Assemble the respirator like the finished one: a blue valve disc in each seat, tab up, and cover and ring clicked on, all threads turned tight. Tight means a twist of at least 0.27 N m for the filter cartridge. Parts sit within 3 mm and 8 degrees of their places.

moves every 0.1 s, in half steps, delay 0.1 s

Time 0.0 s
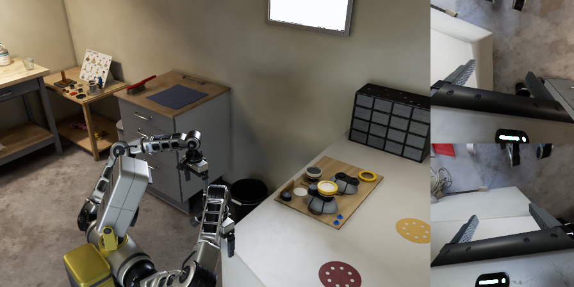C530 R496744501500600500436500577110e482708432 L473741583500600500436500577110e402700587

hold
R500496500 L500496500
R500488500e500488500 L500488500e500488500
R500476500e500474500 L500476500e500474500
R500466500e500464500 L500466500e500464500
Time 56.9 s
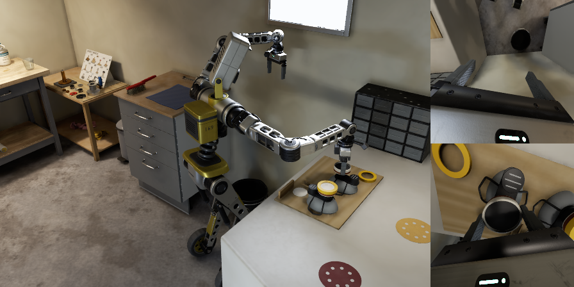C530 R639762637502600499477500403075e573717610 L577698778500600500449500586110e509656793

R500534502503606503500
R500536502503606503500
R500536502503606503500
R500534502504606501500
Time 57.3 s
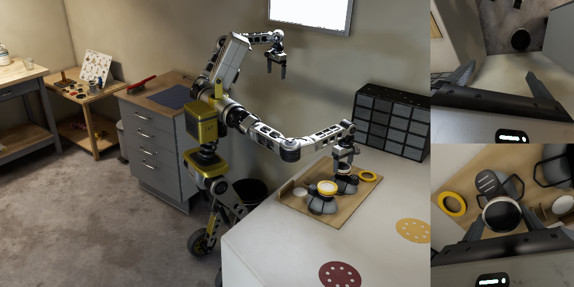C530 R639762637501600499409500458075e573717610 L577697778500600500449500586110e509656793

R500534502504606501500
R500534502502606500500
R502534502500606500500
R502534500500600500500
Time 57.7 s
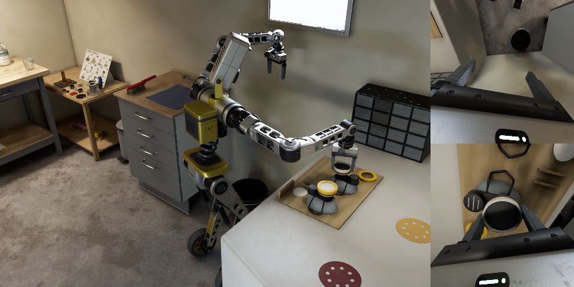C530 R639762637501600500407501536075e573717610 L577698778500600500449500586110e509656793

R502534500500562502500
R500534500500522502500
hold
hold
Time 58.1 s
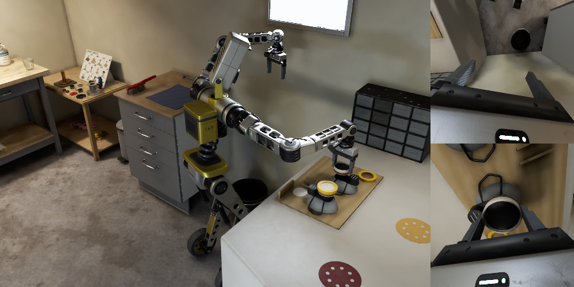C530 R639762637501600500434500575075e573717610 L577697778500600500449500586110e509656793

R500526500
R500516500
R500508500
R500502500500500502513
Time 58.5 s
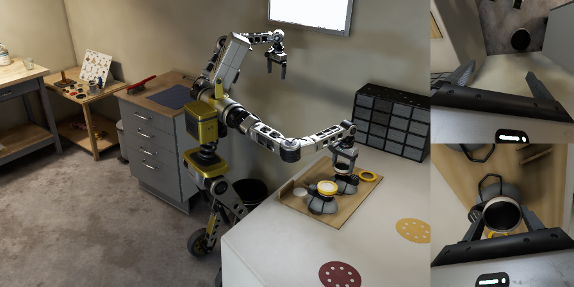C530 R639762637501600500434500575075e573717610 L578698778500600500449500586110e509656793

R500500500
hold
hold
R500500500500492500500
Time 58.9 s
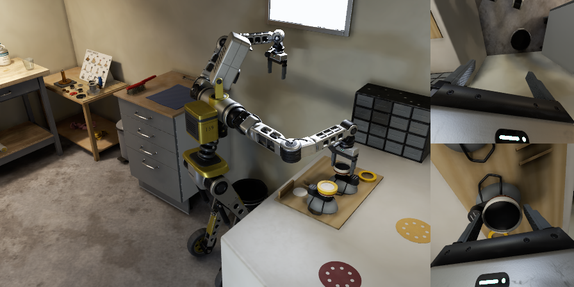C530 R639762637500600500434500575088e573718610 L578697777500600500449500586110e509656793

R500500500500458500500
R500500500500420500500
R500500500500404500500
R500500500500400500500
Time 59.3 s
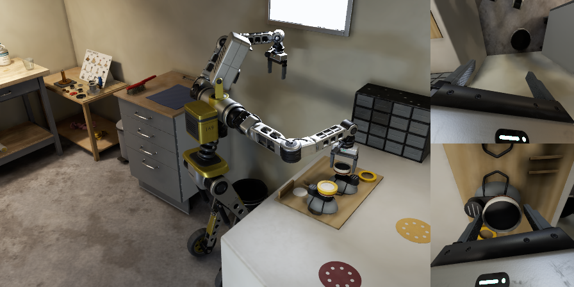C530 R639762637500600500410500543088e573718610 L578697777500600500449500586110e509656793

R500502500500400500500
R500502500500400498500
R500500500500400498500
R500500500500400500500
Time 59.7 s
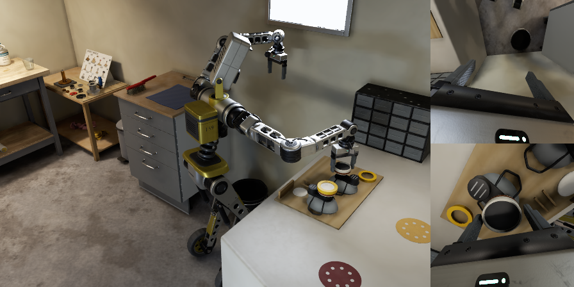C530 R639762637500600500403500477088e573717610 L578697777500600500449500586110e509656793

R500500502500400500500
R500500500500400500500
R500500500500400500500
R500502500500400500500
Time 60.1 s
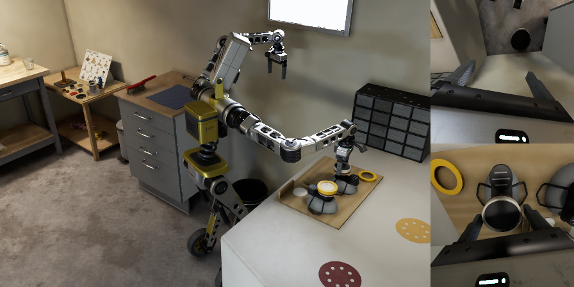C530 R639762637500600500445500416088e573717610 L578698777500600500449500586110e509656793

R500502500500402500500
R500500500500402500500
R500500500500400500500
R500500500500400500500
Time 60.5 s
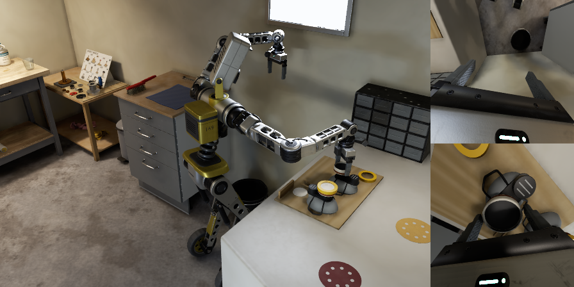C530 R639762637500600500527500404088e573717610 L578698777500600500449500586110e509656793

R500500500500400498500
R500500500500400498500
R500500500500400500500
R502502500500400500500
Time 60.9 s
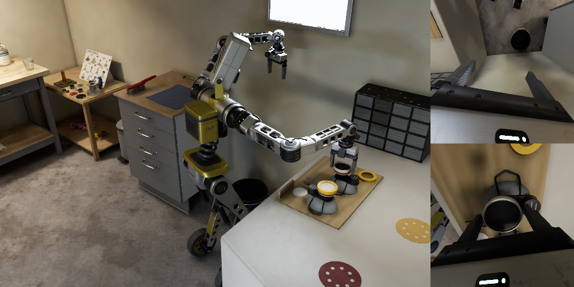C530 R639762637500600500586500449088e573717609 L578698777500600500449500586110e509656793

R502500500500400500500
R500500500500408500500
R500500500500442500500
hold
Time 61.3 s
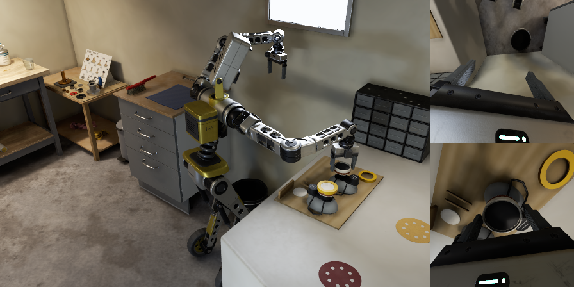C530 R639762637500600500599500511088e573717610 L578698777500600500449500586110e509656793

hold
R500500500500500500483
hold
hold
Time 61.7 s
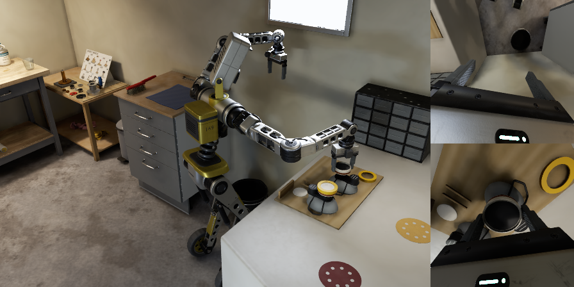C530 R639762637500600500598500520079e573717610 L578698777500600500449500586110e509656793

hold
R500502500500502500490
R500508500500502500490
R500512500500500500490
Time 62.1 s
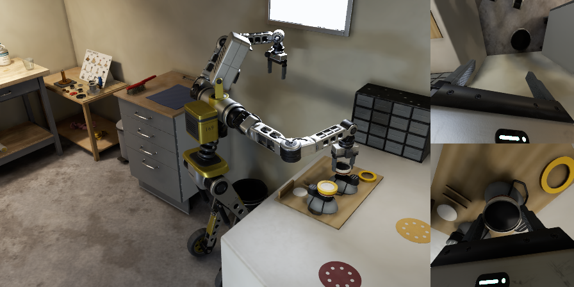C530 R639762637500600500598500520075e573717610 L578698777500600500449500586110e509656793

R500514500
hold
hold
hold
hold
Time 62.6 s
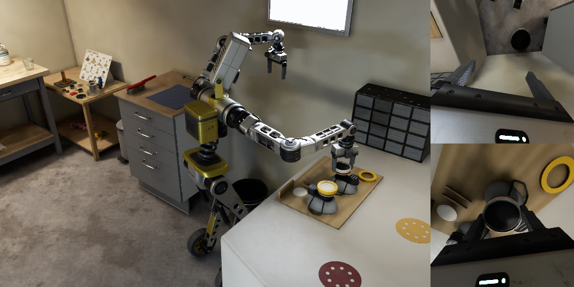C530 R639762637500600500598499520075e573717610 L578698778500600500449500586110e509656793

R500518500500542502500
R500520500500584502500
R500522500500598500500
R500524500500600500500
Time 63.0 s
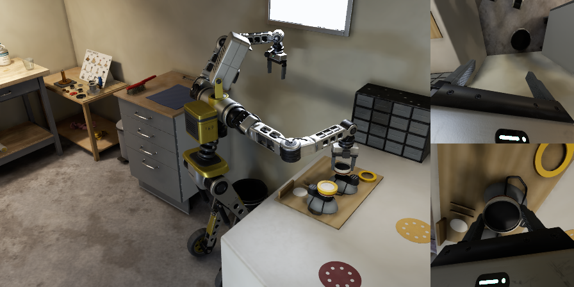C530 R639762637501600500598499480075e573717610 L578698778500600500449500586110e509656793

R500528500500602502500
R500530500500602502500
R500532500500600502500
R500534500500600502500
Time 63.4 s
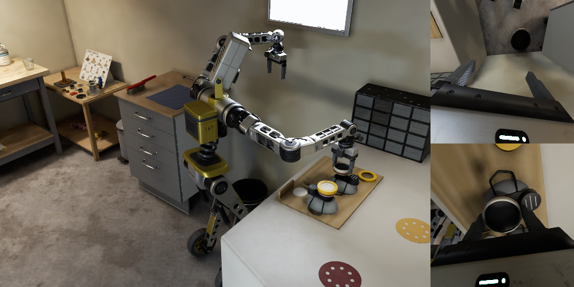C530 R639762637501600500557500418075e573717610 L577698778500600500449500586110e509656793

R500536500500600502500
R500536500502600502500
R500536500502602502500
R500536500502602502500
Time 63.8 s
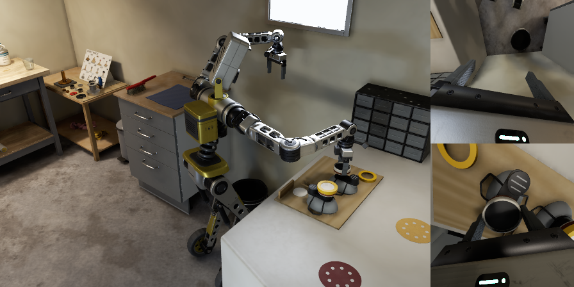C530 R639762637501600500494500400075e573717610 L577698778500600500449500586110e509656793

R500536502502600502500
R500536502502600502500
R500536502503600503500
R500536502504600501500
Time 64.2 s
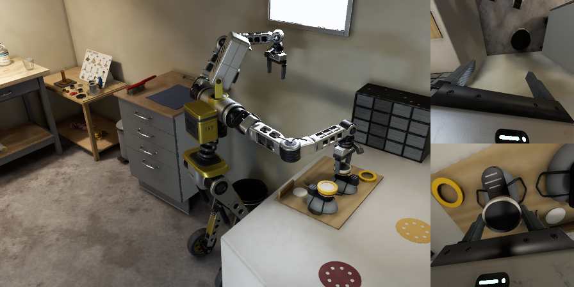C530 R639762637501600499427500432075e573718610 L577698778500600500449500586110e509656793

R500536500502600500500
R502536500502598502500
R502536500502590500500
R500536500500578500500
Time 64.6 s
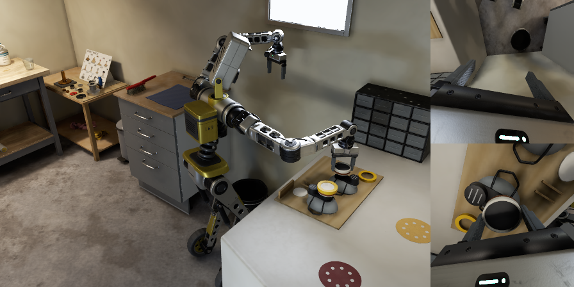C530 R639762637500600500400500508075e573718610 L577697778500600500449500586110e509656793

R502534500500562502500
R502534502500550500500
R503534503500538500500
R503536503500528502500
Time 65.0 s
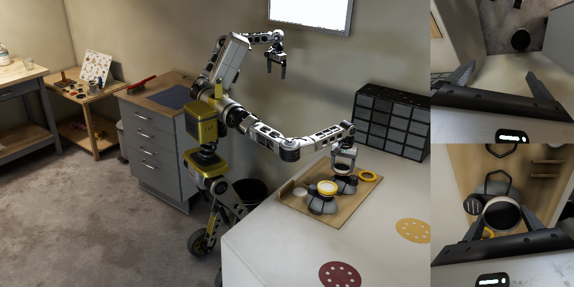C530 R638762637500600500413500548075e573717609 L577697778500600500449500586110e509656793

R504534501500516502500
hold
hold
R502538500
R502542500
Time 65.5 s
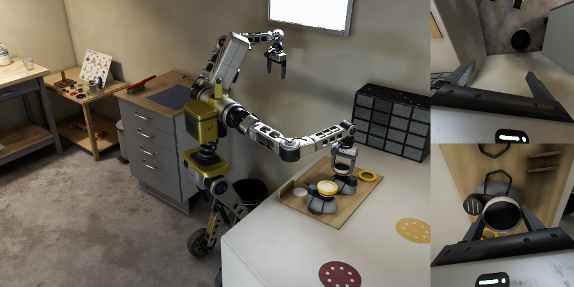C530 R639762637501600500417500555075e573717610 L577697778500600500449500586110e509656793

R504542501500510502500
R504542501500516502500
R504542501500518502500
R502542500500520502500
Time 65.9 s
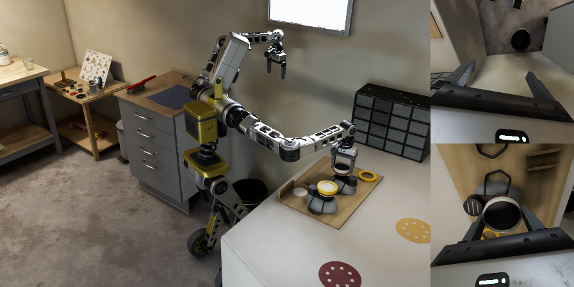C530 R639762637501600500419500559075e573717610 L577697778500600500449500586110e509656793

R502542500500518502500
R502542500500516502500
R502542500500512502500
R504542501500508502500
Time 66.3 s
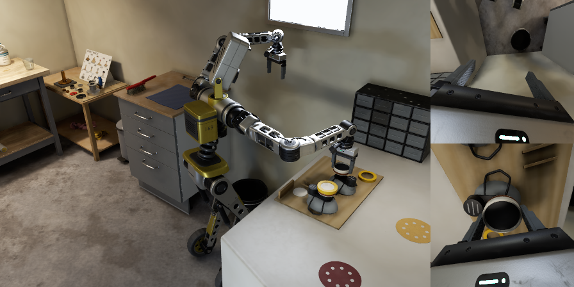C530 R639762637501600501426500568075e572717609 L577697778500600500449500586110e509656793

R504542501500508502500
hold
R502542500499506504500
R502542500497506503500
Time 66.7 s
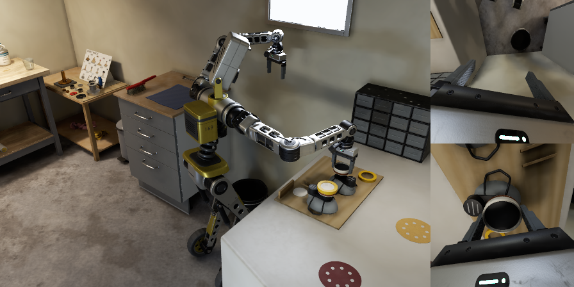C530 R639762637501600501428500570075e572717609 L577697778500600500449500586110e509656793

hold
hold
R502522500
R502504500499506504513
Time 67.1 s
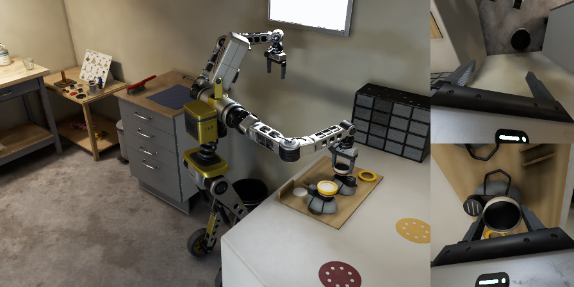C530 R639762637501600501429500570075e572717609 L577697778500600500449500586110e509656793

R502500500500504502500
hold
hold
hold
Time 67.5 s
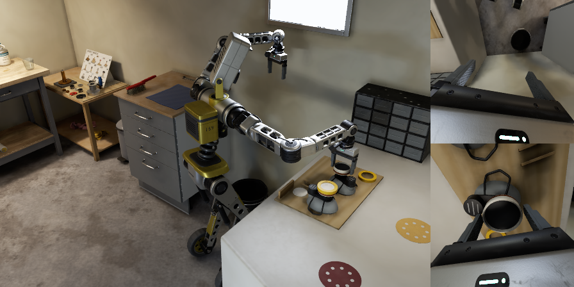C530 R639762637500600501430500572088e573718610 L578697777500600500449500586110e509656793

hold
hold
hold
R500484500500498500500
R500464500500492500500
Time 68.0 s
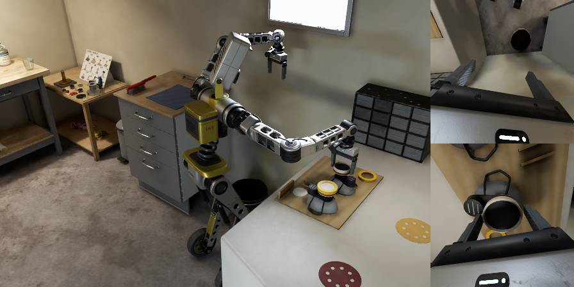C530 R639762637500600500430500572088e573717610 L578697777500600500449500586110e509656793

R496444499500482500500
R486434497500472500497
R459448491498466500500
R430472484498462500500e426392456
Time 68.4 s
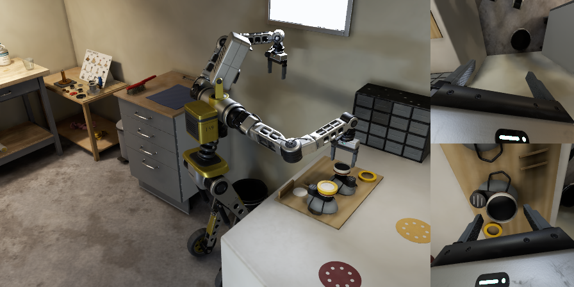C530 R638753637500600501424500565088e574717610 L578697777500600500449500586110e509656793

R414506482500460500500e406380462
R410534481502460500496e403406474
R408546479502460502500e409432483
R410548479502460502500e417456487
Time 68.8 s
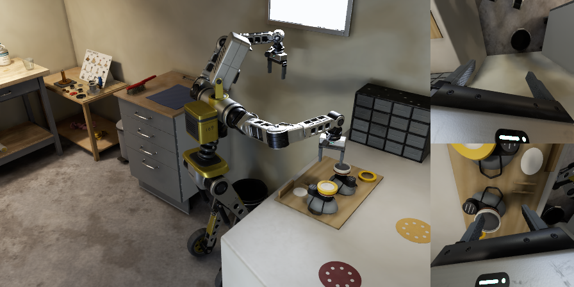C530 R620751633501600499407501536081e555695602 L578697778500600500449500586110e509656793

R412546480502460500500
R414548480500460500497
R420558482500460502500
R431564486500462502500
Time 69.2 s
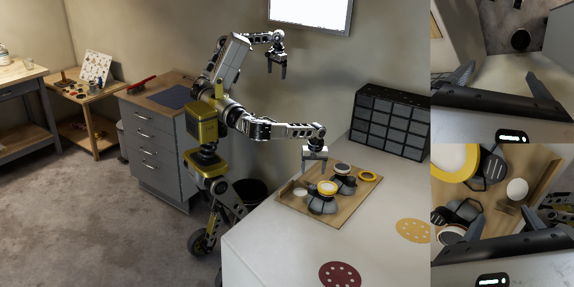C530 R601761628501600500400501506078e537686600 L578697777500600500449500586110e509656793

R455560490500466500500
R479552495500470500500
R494538499500482500500
R498526500
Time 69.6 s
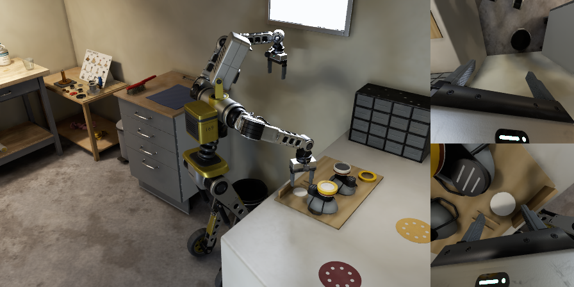C530 R590774626500600500402500479078e532685600 L578697777500600500449500586110e509656793

R500514500
R502508500
hold
hold
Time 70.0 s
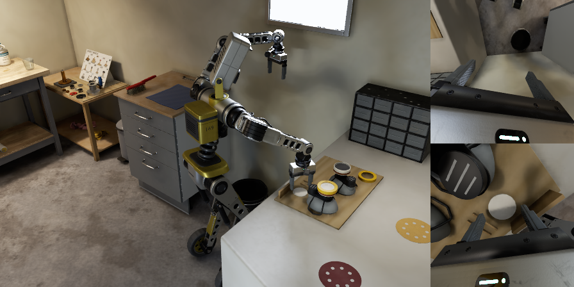C530 R590778626500600500403500476078e534686600 L578698777500600500449500586110e509656793

hold
R500512500e505510497
R500524500
R502526498
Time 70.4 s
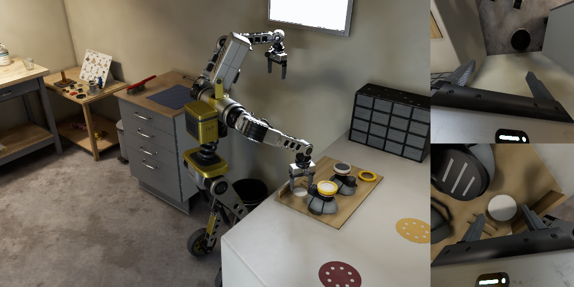C530 R590780626500600500403500477078e534687600 L578698778500600500449500586110e509656793

R500520500
R500514500
R500508500
R500504500
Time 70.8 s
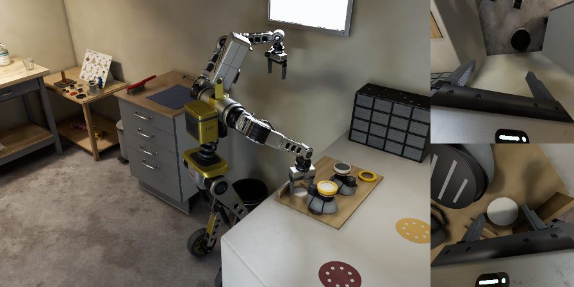C530 R590784626500600500403500477078e537689599 L578698777500600500449500586110e509656793

hold
hold
R500500500500498500487
hold
hold
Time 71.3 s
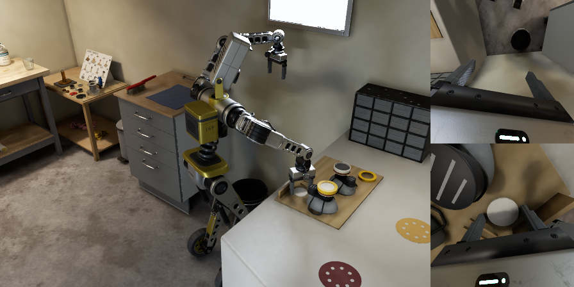C530 R590785626500600500403500476069e537689599 L578698777500600500449500586110e509656793

hold
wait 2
R500482500
R500462500
R504442501
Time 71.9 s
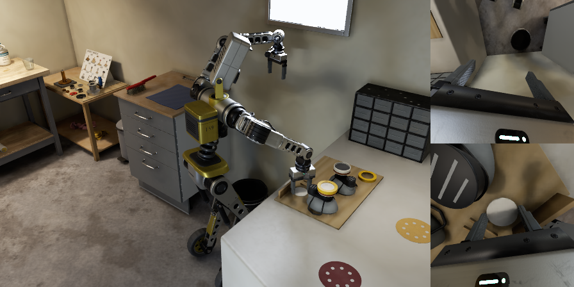C530 R590784626500600500403500476066e536688600 L578698777500600500449500586110e509656793

R510428502
R529420507e494500501
R551420512e519510498
R570434516e551518500
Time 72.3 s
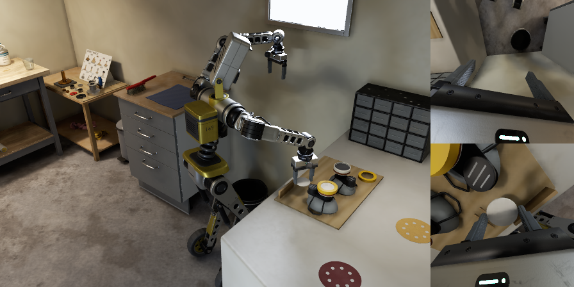C530 R592770627500600500403500476066e532686600 L578698777500600500449500586110e509656793

R586450520e574528501
R594460522e585540503
R596464522
R596464520
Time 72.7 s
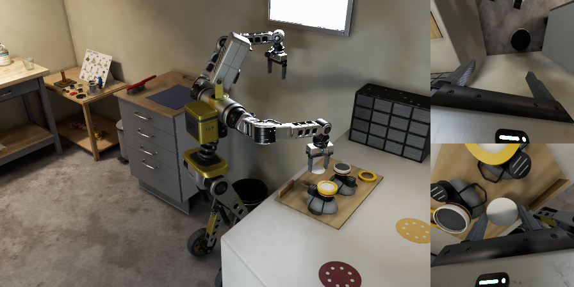C530 R611755631500600500403500476066e546692600 L578698777500600500449500586110e509656793

R594466520498500500500
R584474519
R568486516
R549500509
